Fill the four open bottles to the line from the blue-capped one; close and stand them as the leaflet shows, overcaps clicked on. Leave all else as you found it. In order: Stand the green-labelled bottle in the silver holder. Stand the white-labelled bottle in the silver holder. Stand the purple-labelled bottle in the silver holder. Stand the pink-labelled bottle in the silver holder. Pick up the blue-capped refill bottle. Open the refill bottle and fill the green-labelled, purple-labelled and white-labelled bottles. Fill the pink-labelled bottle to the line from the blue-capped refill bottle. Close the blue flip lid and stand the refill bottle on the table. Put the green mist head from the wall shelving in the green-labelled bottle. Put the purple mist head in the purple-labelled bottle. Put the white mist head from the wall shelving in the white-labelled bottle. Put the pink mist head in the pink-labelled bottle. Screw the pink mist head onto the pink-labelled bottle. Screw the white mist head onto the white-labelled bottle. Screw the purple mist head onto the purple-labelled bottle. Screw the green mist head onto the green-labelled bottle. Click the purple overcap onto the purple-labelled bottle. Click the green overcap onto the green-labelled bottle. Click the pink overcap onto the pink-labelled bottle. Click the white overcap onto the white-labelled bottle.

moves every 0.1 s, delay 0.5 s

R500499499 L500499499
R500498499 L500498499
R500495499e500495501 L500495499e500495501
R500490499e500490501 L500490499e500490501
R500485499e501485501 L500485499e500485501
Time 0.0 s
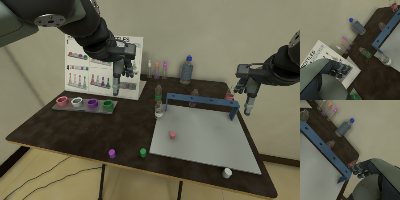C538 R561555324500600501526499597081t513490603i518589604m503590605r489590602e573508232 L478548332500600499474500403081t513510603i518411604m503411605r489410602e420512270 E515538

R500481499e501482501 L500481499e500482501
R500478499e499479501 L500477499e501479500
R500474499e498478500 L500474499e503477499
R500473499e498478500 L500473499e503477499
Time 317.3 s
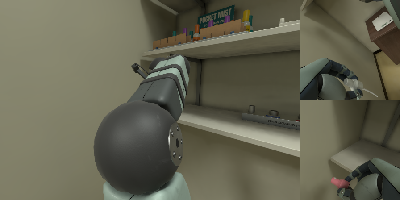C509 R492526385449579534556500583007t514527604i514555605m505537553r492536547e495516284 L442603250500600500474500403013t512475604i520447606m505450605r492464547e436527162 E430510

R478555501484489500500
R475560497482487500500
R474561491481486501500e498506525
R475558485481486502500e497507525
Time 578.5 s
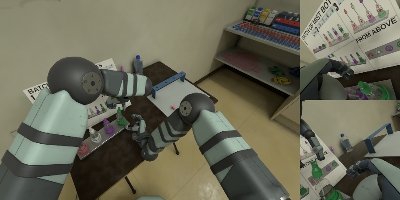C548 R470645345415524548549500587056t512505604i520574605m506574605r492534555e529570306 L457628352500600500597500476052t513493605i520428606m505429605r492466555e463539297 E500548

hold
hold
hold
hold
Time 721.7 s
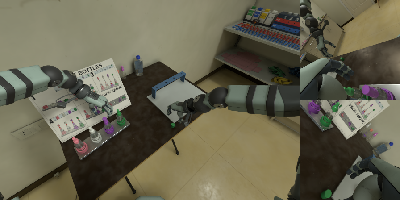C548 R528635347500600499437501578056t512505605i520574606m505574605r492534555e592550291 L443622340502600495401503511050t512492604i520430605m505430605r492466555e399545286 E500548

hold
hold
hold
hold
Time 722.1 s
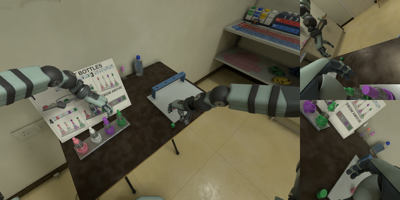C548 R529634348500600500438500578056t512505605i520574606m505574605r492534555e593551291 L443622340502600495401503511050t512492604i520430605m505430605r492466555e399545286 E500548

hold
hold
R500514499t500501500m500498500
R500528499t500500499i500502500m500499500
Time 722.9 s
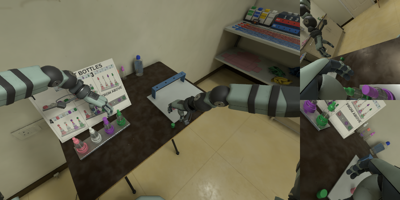C548 R529634348500600500438500578056t512505605i520574606m505574605r492534555e593551291 L443622340502600495401503511050t512492604i520430605m505430605r492466555e399545286 E500548

Rt501516499i500494500m500493499r500500498
Rt500499500i500499500m500501500r500501500
Rm500503500
Rr500500501
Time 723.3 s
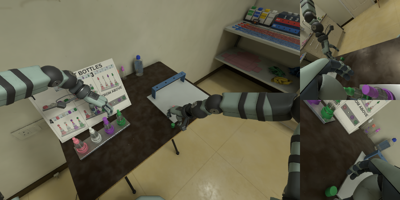C548 R528648348500600500438500578052t513508605i520573606m505571605r492534555e591558295 L443622340502600495401503511050t512492604i520430605m505430605r492466555e399545286 E500548

hold
hold
hold
hold
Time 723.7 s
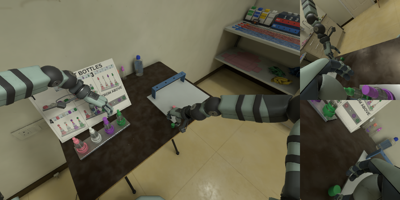C548 R528649348500600500438500578039t513516604i520570606m505567605r492534554e591559295 L443622340502600495401503511050t512492604i520430605m505430605r492466555e399545286 E500548

hold
hold
hold
hold
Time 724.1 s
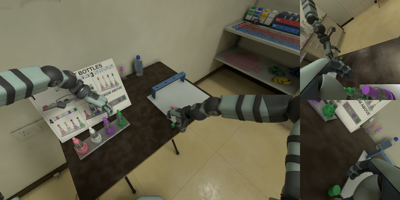C548 R528649348500600500438500578051t512508604i520571605m505571605r492534555e591559295 L443622340502600495401503511050t512492604i520430605m505430605r492466555e399545286 E500548

hold
hold
hold
hold
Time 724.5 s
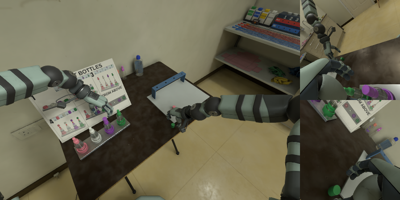C548 R528649348500600500438500578051t512508604i520571605m505571605r492534555e591559295 L443622340502600495401503511050t512492604i520430605m505430605r492466555e399545286 E500548

hold
hold
hold
hold
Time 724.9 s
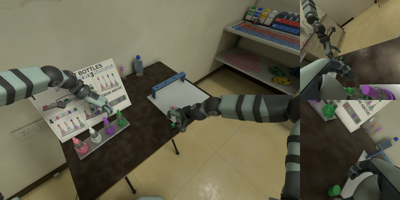C548 R528649348500600500438500578051t512508604i520571605m505571605r492534555e591559295 L443622340502600495401503511050t512492604i520430605m505430605r492466555e399545286 E500548

hold
R501506500t500504500i500497500m500497500
R501512501t500507500i500493500m500494500
R501514502t500510500i500490500m500491500
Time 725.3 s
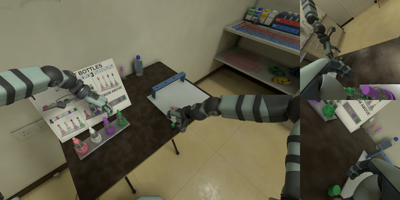C548 R528649348500600500438500578051t512508604i520571605m505571605r492534555e591559295 L443622340502600495401503511050t512492604i520430605m505430605r492466555e399545286 E500548

R501512502t500511500i500489500m500489500
R501511501t500511500i500489500m500489500
R500509500t500510500i500489500m500489500
R501507499t500510500i500495500m500490500
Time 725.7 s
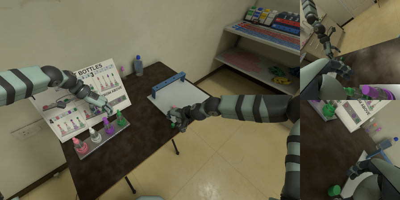C548 R529650348500600500438500578050t513508604i520571605m505571605r492534555e591560296 L443622340502600495401503511050t512492604i520430605m505430605r492466555e399545286 E500548

R501505499t500503500i500495500m500495500
Rt500502499i500498499m500500499
Rt501508497i499495498m500498498r500500499
R500502498500500500500t501514495i499493497m500495497r500500497
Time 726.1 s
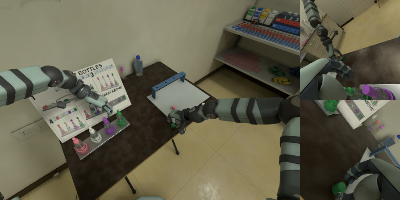C548 R529656349500600500438500578026t513520605i520558605m505559605r492534555e589563297 L443622340502600495401503511050t512492604i520430605m505430605r492466555e399545286 E500548

Rt501516495i499492498m500494498
hold
Rr500500498
Rm499494498r500500498
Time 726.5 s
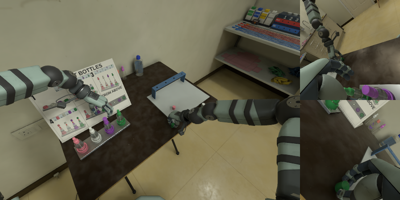C548 R529658350500600500438500578015t512524605i520552606m505552605r492534555e589565298 L443622340502600495401503511050t512492604i520430605m505430605r492466555e399545286 E500548

R501499498t502514495r500500498
R501489498
R501476499r500500498e505489495
R500459499
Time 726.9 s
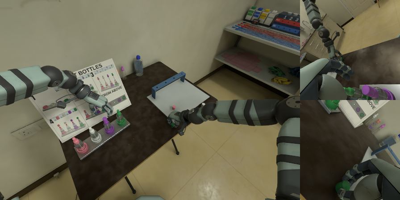C548 R529658350500600500438500578013t512526604i520552605m505552605r492534553e589565298 L443622340502600495401503511050t512492604i520430605m505430605r492466555e399545286 E500548

R500448498
R500440499t503513496i498492497r500501498
R500439500
R500440500e502471485
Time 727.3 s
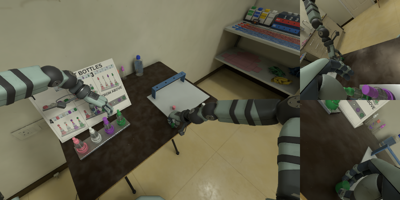C548 R529657349500600500438500578013t512527604i520552606m505552605r492534550e589563297 L443623340502600495401503511050t512492604i520430605m505430605r492466555e399545286 E500548

R501444499e501475486
R501454499t502513496r500501500e499480489
R500466499
R500483499
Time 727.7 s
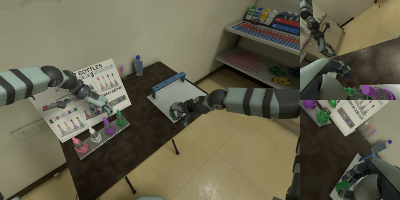C548 R529636349500600500438500578013t512527604i520552606m505552605r492534548e592552292 L443622340502600495401503511050t512492604i520430605m505430605r492466555e399545286 E500548

hold
hold
hold
hold
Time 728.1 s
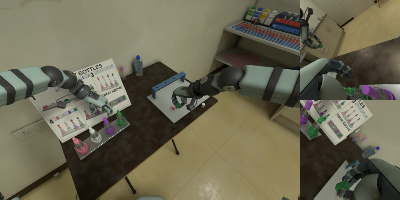C548 R529613349499600500438499578013t513526604i520552605m504552605r492535547e593540285 L443623340502600495401503511050t512492604i520430605m505430605r492466555e399545286 E500548

hold
hold
hold
hold
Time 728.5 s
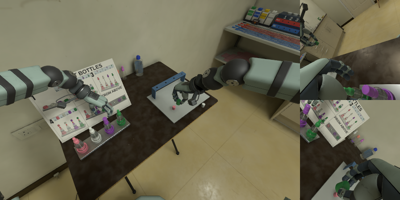C548 R529608349500600500438500578013t513526604i520552605m504552605r492536547e593538284 L443623340502600495401503511050t512492604i520430605m505430605r492466555e399545286 E500548

Rt501513496i499491497r500501499
hold
B500500501
B502502510
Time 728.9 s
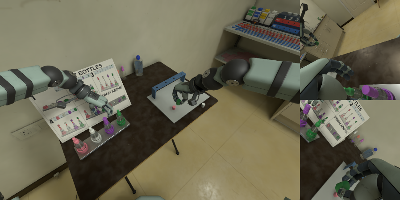C548 R529608349500600500438500578013t513526604i520552605m504552605r492536547e593538284 L443623340502600495401503511050t512492604i520430605m505430605r492466555e399545286 E500548

B505505527
B508507544
R496500500500500499500 B509509556
B510511561
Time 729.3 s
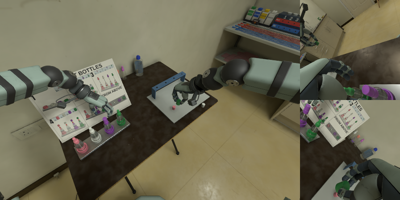C548 R529608349500600500438500578013t512526604i520552605m504552605r492536547e593538284 L443623340502600495401503511050t512492604i520430605m505430605r492466555e399545286 E500548

B510511560
B509509554
B507506539
B504503521
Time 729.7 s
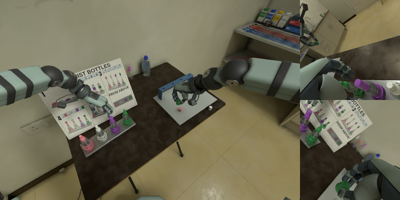C548 R529608350499600500438499578013t512526604i520552605m504552605r492537546e592538285 L443622340502600495401503511050t512492604i520430605m505430605r492466555e398545287 E500548

hold
hold
hold
hold
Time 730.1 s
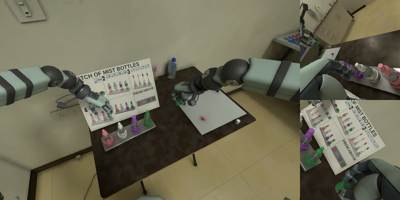C548 R529608349500600500438500578013t512526604i520552605m504552605r492537546e594538284 L443623340503600495401503511050t512492604i520430605m505430605r492466555e400545286 E500548

hold
hold
hold
hold
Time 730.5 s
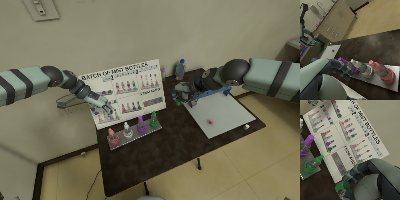C548 R529608349500600500438500578013t512526604i520552605m504552605r492537546e593538284 L443622340502600495401503511050t512492604i520430605m505430605r492466555e399545286 E500548

hold
hold
R486508500500504500500
R471518501500509500500
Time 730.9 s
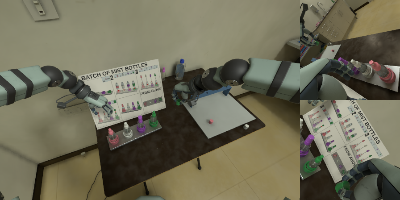C548 R529608349500600500438500578013t512526604i520552605m504552605r492537546e593538284 L443623340502600495401503511050t512492604i520430605m505430605r492466555e399545286 E500548

R457527503500514500500
R451531504500516500500
R454528502501514500500
R465521501501511500500
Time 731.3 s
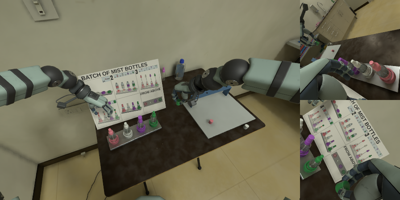C548 R529608349500600500438500578013t512526604i520552605m504552605r492537546e593538284 L443623340502600495401503511050t512492604i520430605m505430605r492466555e399545286 E500548

R481511500501507500500
R495503499
hold
hold
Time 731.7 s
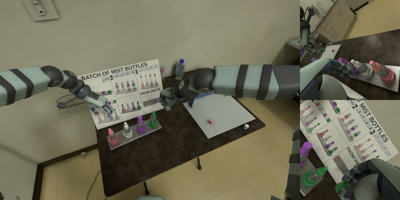C548 R512619351500600499453501588013t512526604i520552605m504552605r492537546e577539295 L443623340502600495401503511050t512492604i520430605m505430605r492466555e399545286 E500548

hold
hold
hold
R502499500
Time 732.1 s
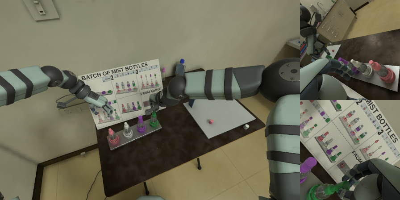C548 R502625351500600500463500593013t512526604i520552605m504552605r492537546e565541300 L443623340503600495401503511050t512492604i520430605m505430605r492466555e399545286 E500548

hold
hold
hold
hold
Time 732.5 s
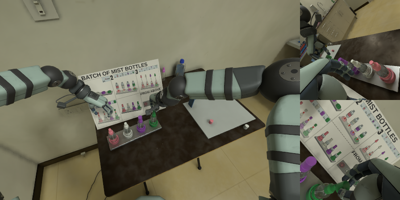C548 R502625351500600500463500593013t512526604i520552605m504552605r492537546e565541300 L443623340502600495401503511050t512492604i520430605m505430605r492466555e399545286 E500548

hold
hold
hold
hold
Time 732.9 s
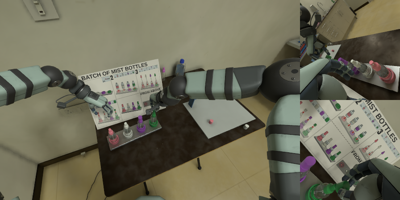C548 R502625351500600500463500593013t512526604i520552605m504552605r492537546e565541300 L443623340502600495401503511050t512492604i520430605m505430605r492466555e399545286 E500548

hold
hold
hold
hold
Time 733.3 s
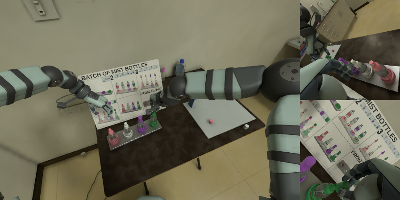C548 R503625351500600500463500593013t512526604i520552605m504552605r492537546e565541300 L443623340502600495401503511050t512492604i520430605m505430605r492466555e399545286 E500548

Rt502513496i498490496m501494497
hold
hold
R500500498501500500500
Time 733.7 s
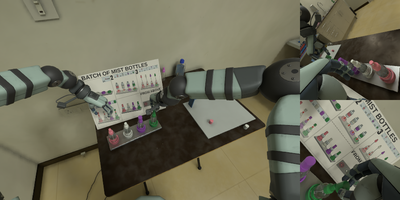C548 R503625351500600500463500593013t512526604i520552605m504552605r492537546e565541300 L443623340502600495401503511050t512492604i520430605m505430605r492466555e399545286 E500548

R499500497504500502500i498492497m500495498
R498500496507500504500e508507501
R498501496509500504500
R499501497508500503500
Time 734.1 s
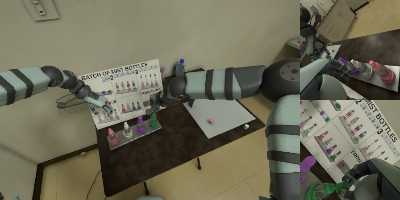C548 R503625351500600500463500593013t512526604i520551605m506552604r492537546e565541300 L443623340502600495401503511050t512492604i520430605m505430605r492466555e399545286 E500548

R500501498504500502500
R500502498
R500503498t503514495m499495498
R501505499
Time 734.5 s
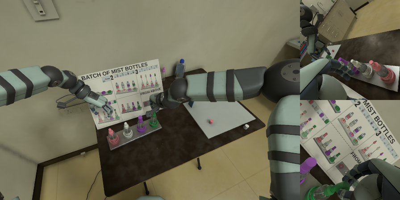C548 R502625351497600506463494593013t512526604i519551605m506552604r492537546e567542300 L443623340503600495401503511050t512492604i520430605m505430605r492466555e399545286 E500548

R501505499
R501505499
R501505499
R501504499
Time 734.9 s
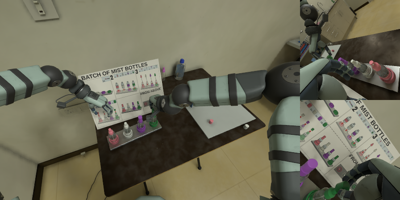C548 R501626351494599513463486592013t512526604i519551605m506552604r492537546e568543300 L443622340502600495401503511050t512492604i520430605m505430605r492466555e399545286 E500548

R500503499
R500502499
R501502499
R501502499
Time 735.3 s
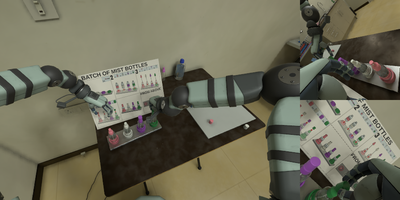C548 R501628350494599513463486592013t513526604i519551605m505552604r492537546e568545301 L443622340502600495401503511050t512492604i520430605m505430605r492466555e399545286 E500548

R501502499
hold
R501501499
R501502499
